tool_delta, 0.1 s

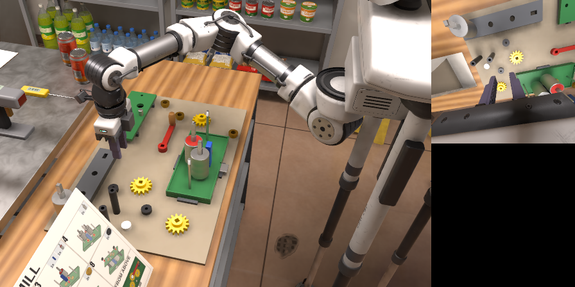R -219 720 747, 1 100 0, 21 0 98, 28. Base. Camera 938, 2 68 73, 100 -3 0

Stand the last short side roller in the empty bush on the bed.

R554461501501501501500
